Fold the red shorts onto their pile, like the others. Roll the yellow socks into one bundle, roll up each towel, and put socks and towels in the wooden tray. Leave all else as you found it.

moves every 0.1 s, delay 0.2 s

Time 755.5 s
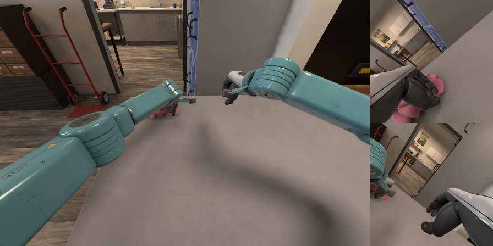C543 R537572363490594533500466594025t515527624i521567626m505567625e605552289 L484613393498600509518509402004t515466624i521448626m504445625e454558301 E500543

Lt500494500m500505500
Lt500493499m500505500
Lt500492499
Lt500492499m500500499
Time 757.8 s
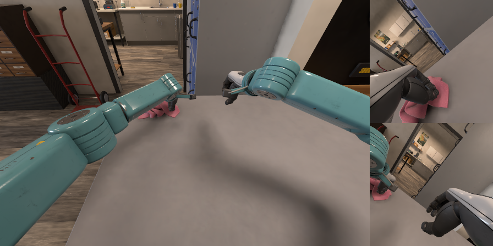C543 R537572363490594533500466594025t515527624i521567626m505567625e605552288 L484606392498599510517510402000t513453623i521451625m504453625e447556302 E500543

L500489495504503500500
L500492496503502500500t503492497
Lt503488495i499510496m500503499
L500499499t502495498i499506498m500501500
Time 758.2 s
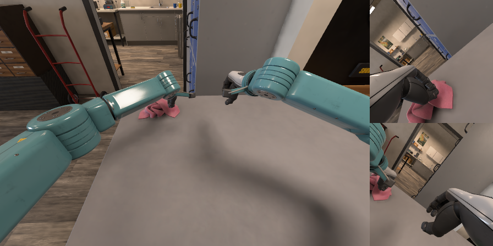C543 R537572363490594533500466594025t515527624i521567626m505567625e605552288 L484601390498599516513516402000t514454623i522449625m504451624e440555303 E500543

Lt501502500i500501500m499499501
Lt500503500
hold
Lm500498501
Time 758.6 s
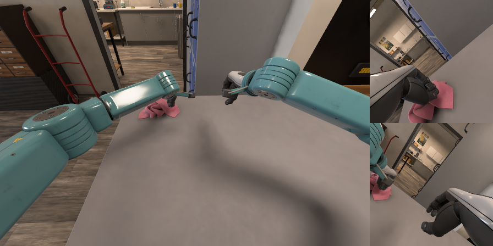C543 R537572363490594533500466594025t515527624i521567626m505567625e605552288 L484600390498599517513517402000t514455623i523449626m503451625e438555303 E500543

L501501502499498499500t500506500i501496500m499494501
L501502504497495499500t500516501i502486501m499484502
L502504506495493499500t500522501i501479501m500484500
L502505507494492499500t500518501i499483501m500483500
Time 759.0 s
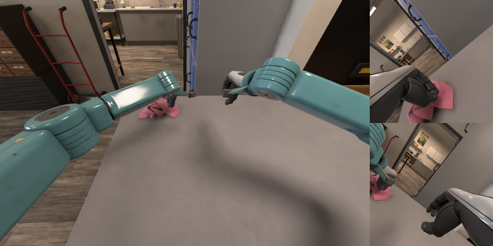C543 R537572363490594533500466594025t515527624i521567626m505567625e605552288 L484600390499599516515516402000t513459623i523448626m502447626e439555303 E500543

L501506506495493499500t501510500i499490499m501490499
L501507504497494500500i498496499
L500509502t501501500
L500509502m501500500
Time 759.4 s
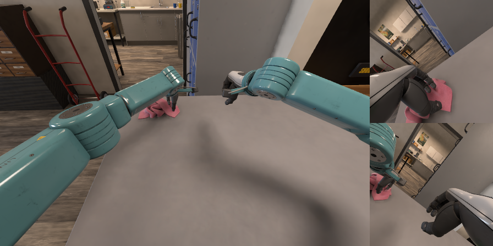C543 R537572363490594533500466594025t515527624i521567626m505567625e605552288 L485603393499600507527507404036t514479624i523428626m503428626e455552302 E500543

L499509502500500500500
L501508501t501499501i499501500
L500509500
L500509500
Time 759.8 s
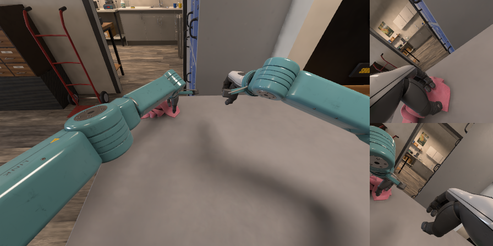C543 R537572363490594533500466594025t515527624i521567626m505567625e605552288 L485607393499600507527507404037t514479624i522427626m504428626e459552301 E500543

L499507500
L500504499
L500503499
hold
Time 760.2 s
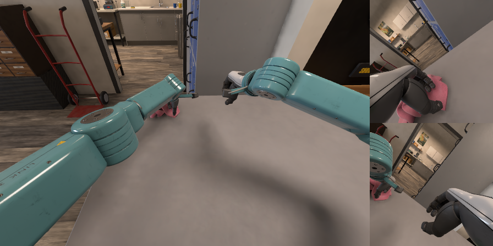C543 R537572363490594533500466594025t515527624i521567626m505567625e605552288 L485610393498600507527507404035t515478625i521428626m504428626e461554300 E500543

hold
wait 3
L500501500
hold
L500501500
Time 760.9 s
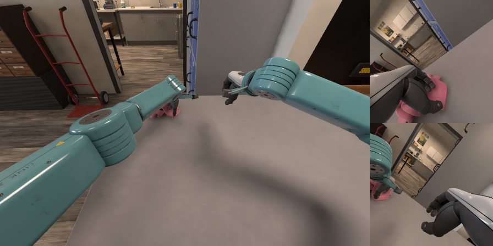C543 R537572363490594533500466594025t515527624i521567626m505567625e605552288 L485610393498600507527507404035t515478625i521428626m504428626e461554300 E500543

hold
hold
hold
L500500501503501501500
L500502500505502502500
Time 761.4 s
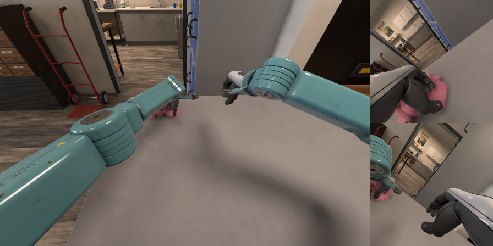C543 R537572363490594533500466594025t515527624i521567626m505567625e605552288 L485611393499600507527507404035t515478625i521428626m504428626e461554300 E500543

L499505499505502502500e479505504
L500506499503501501500e489502502
L500506500
L500507500
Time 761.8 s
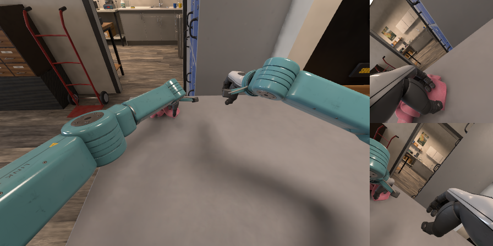C543 R537572363490594533500466594025t515527624i521567626m505567625e605552288 L485612393496599513525514404035t515478625i521428626m504428626e454557301 E500543

L500500500500500500500i501500500
hold
Lt500501500
hold
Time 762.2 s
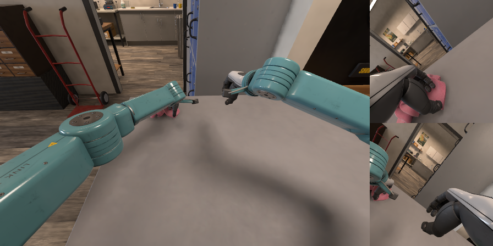C543 R537572363490594533500466594025t515527624i521567626m505567625e605552289 L485612393496599514525514404035t515478625i521428626m504428626e453557302 E500543

hold
hold
L500501501t500501500
L500502501i499500500
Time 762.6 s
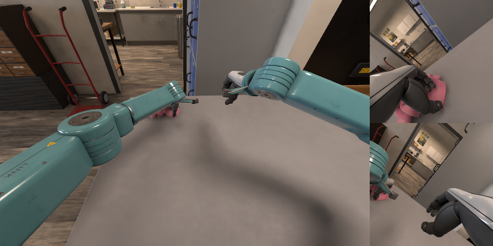C543 R537572363490594533500466594025t515527624i521567626m505567625e605552288 L485612393496599514525514404035t515478624i522428626m504428626e453557301 E500543

L500503500i499500499
L500503500
hold
L500504501
hold
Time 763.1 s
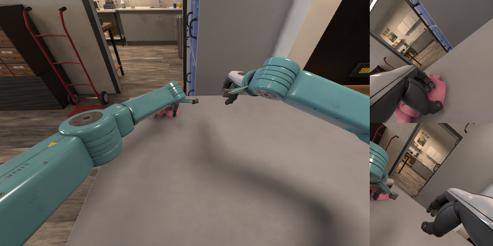C543 R537572363490594533500466594025t515527624i521567626m505567625e605552289 L485612393496599514525514404035t515478624i521428625m504428626e453557301 E500543

Li500500501
L499504500t501501500
hold
Li501500500
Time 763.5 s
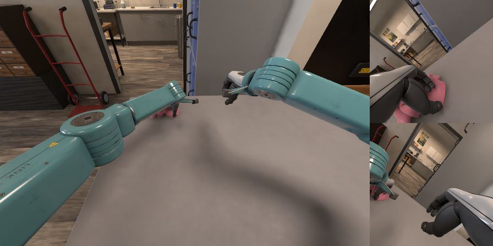C543 R537572363490594533500466594025t515527624i521567626m505567625e605552289 L485612393496599514525514404035t514478624i521428625m504428626e454557301 E500543

Lt501496501i501506500m500506500
Li500506500
Lt500496500i500506500m500506500
Lt500495500i500506500m500506500
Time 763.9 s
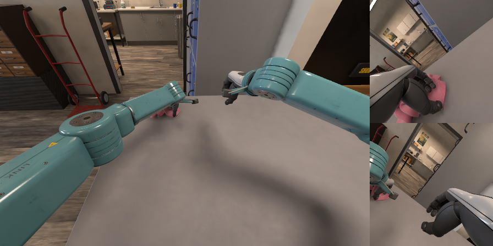C543 R537572363490594533500466594025t515527624i521567626m505567625e605552289 L485612393496599514525514404031t515477624i521431626m504431626e454557301 E500543

L499503501t500495500i500506500m500506500
Li500506500m500506500
L499503501t500495500i500507500m500506500
Lt500495500i500506500m500506500
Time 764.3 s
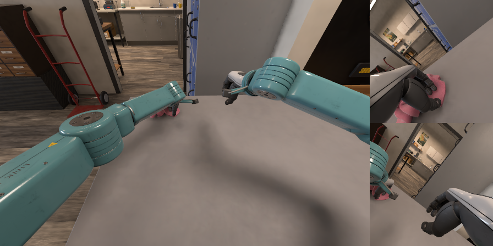C543 R537572363490594533500466594025t515527624i521567626m505567625e605552289 L485612393496599513525514404018t515471625i521438626m504438626e454557301 E500543

Lt500495500i500507500m500506500
L500503500t500495500i500507499m500506499
L500504500t500495500i500507499m500506500
Lt500495500i500506498m500506499
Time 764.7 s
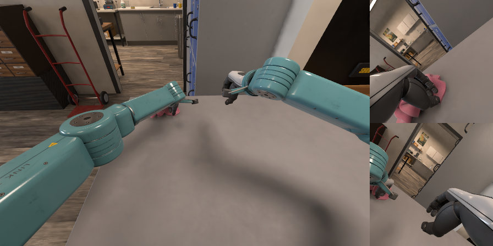C543 R537572363490594533500466594025t515527624i521567626m505567625e605552289 L484612393496599514525514404005t515466624i521446626m504445626e454557301 E500543

Lt500495500m500506500
Lt500495500
Lt501494500
Lt501493499
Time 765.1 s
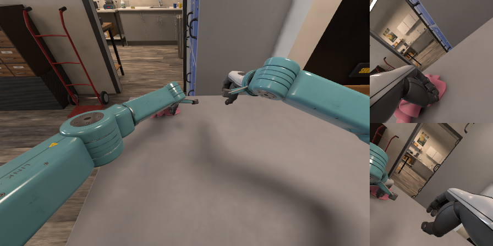C543 R537572363490594533500466594025t515527624i521567626m505567625e605552289 L485612393496599514525514404000t514461625i522451625m504452626e454557301 E500543

Lt501493499
Lt502488495i498506497m501505497
Lt503477490i498514494m501509495
Lt505468483i497521490m501512493
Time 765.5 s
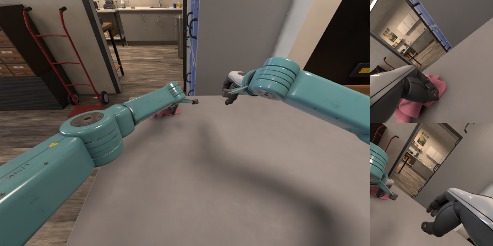C543 R537572363490594533500466594025t515527624i521567626m505567625e605552289 L485612393496599514525514404000t514458625i522450625m504452626e454557301 E500543

hold
Lt504475486i495516491
Lt504477487i496517491
Li497518490
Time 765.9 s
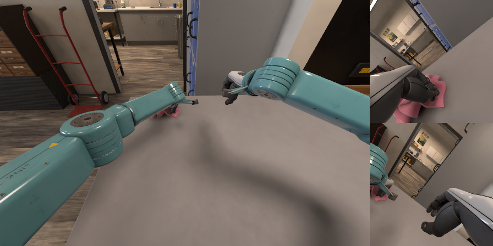C543 R537572363490594533500466594025t515527624i521567626m505567625e605552289 L484613393496599514525514404000t515449622i522453625m505455625e454557301 E500543

hold
L500498500t504480489i497516492m500507495
L500492499t502498497i499501498m499494499
L499484498500501500500t500520502i499484501m499482501
L497476495500502500500t500528503i500477501m499475502
L492474492499504500500i500482501
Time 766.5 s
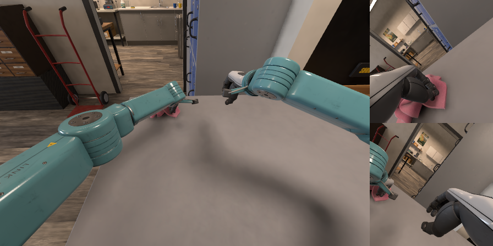C543 R537572363490594533500466594025t515527624i521567626m505567625e605552288 L484611393496599514525514404000t515448621i522451624m505453623e451556302 E500543

L486475489498507500500t500521503i499487500m500485501
L481480489497510499500i499495500
L477485490497513499500
L474489492497515499500e458493495
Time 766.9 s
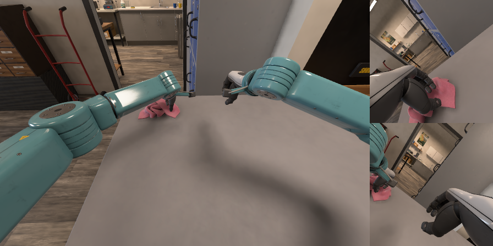C543 R537572363490594533500466594025t515527624i521567626m505567625e605552288 L481601390497599513519514403030t515475624i522431625m504430626e439553303 E500543

L473494494497515500500
L473497496498515500500
L474499497498516500500
L474500498497516500500
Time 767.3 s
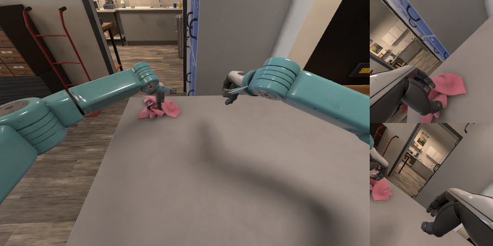C543 R537572363490594533500466594025t515527624i521567626m505567625e605552288 L469596386500600510495510401036t515478624i521428625m504427625e418551301 E500543

L476499498497515500500
L477500499498515500500
L479501501498515500500
L481505503498515501500
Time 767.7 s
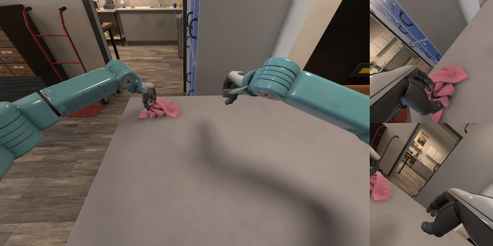C543 R537572363490594533500466594025t515527624i521567626m505567625e605552288 L459596384501600506472506404036t515478624i521428625m504427625e410551298 E500543

L484511505498515501500
L487515507498514501500
L490514507499511501500
L495510505500508501500
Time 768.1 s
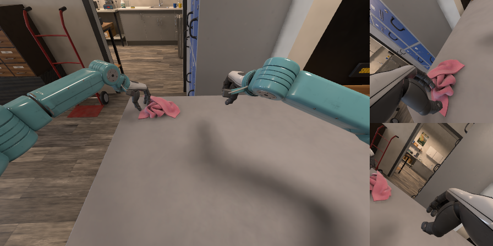C543 R537572363490594533500466594025t515527624i521567626m505567625e605552288 L451599386502600503452503412036t515478624i521428625m504427625e412553298 E500543

L498505502
hold
hold
L500495499500497500500t500501500i500499500m500499500
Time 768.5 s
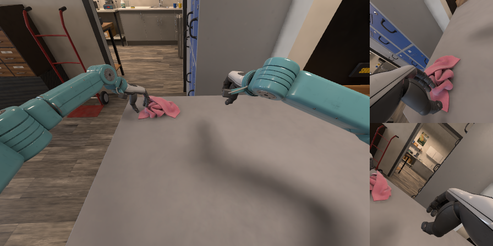C543 R537572363490594533500466594025t515527624i521567626m505567625e605552288 L449602388501600502444502417036t515478624i521428625m504427625e415554299 E500543

L500489498500494500500
L501484497500491499500
L503482496501488499500e486488496
L503483498501487500500
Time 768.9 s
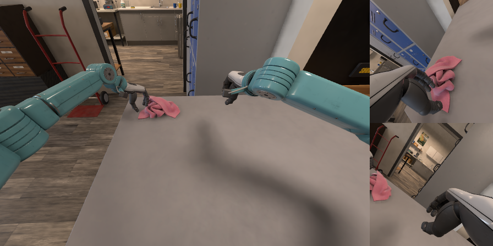C543 R537572363490594533500466594025t515527624i521567626m505567625e605552288 L449599387501600502449502414037t515479624i521427626m504427625e412552298 E500543

L503485500501487500500
L503487501500487499500
L503488502500487499500
L504490503501487500500
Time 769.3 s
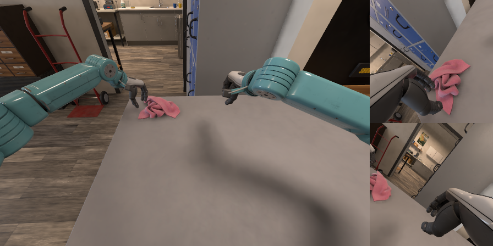C543 R537572363490594533500466594025t515527624i521567626m505567625e605552288 L450593387501600504464504407037t515479624i521427626m504426625e409548298 E500543

L504492504501487500500
L503494505500489500500
L502497504500492500500
hold
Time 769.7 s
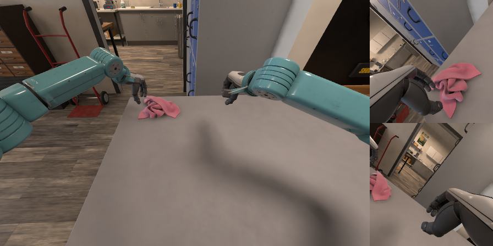C543 R537572363490594533500466594025t515527624i521567626m505567625e605552288 L451588388501600505485505401037t515479624i521427626m504426625e411545299 E500543

hold
hold
B500496500
B500485500
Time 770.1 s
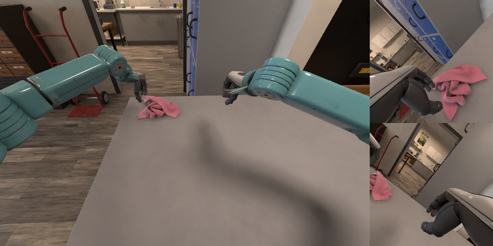C543 R537572363490594533500466594025t515527624i521567626m505567625e605552288 L452588389501600505490505401037t515479624i521427626m504426625e412545299 E500543

B500469500
B500456500
L503500500500500501500 B500449500
B500449500
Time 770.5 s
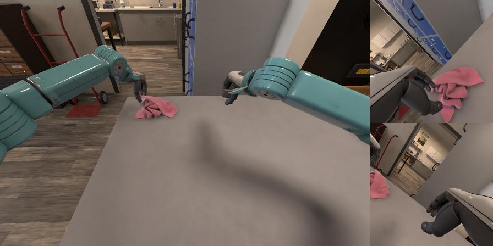C543 R537572363490594533500466594025t515527624i521567626m505567625e608552288 L452588389501600505490505401037t515479624i521427626m504426625e416545299 E500543

B500455500
B500466500
B500481500
hold
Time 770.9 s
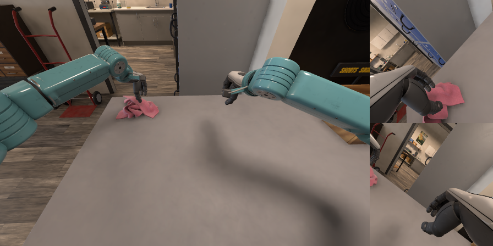C543 R537572363490594533500466594025t515527624i521567626m505567625e606552288 L452588389500600505490505401037t515479624i521427626m504426625e413545299 E500543

hold
hold
hold
hold
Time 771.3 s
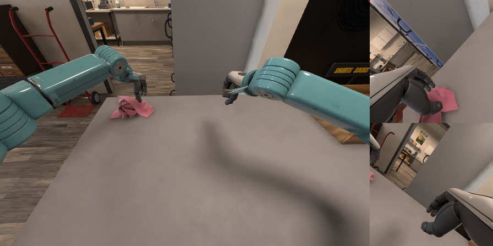C543 R537572363490594533500466594025t515527624i521567626m505567625e605552288 L452588389501600505490505401037t515479624i521427626m504426625e413545299 E500543

hold
L500500500
hold
hold
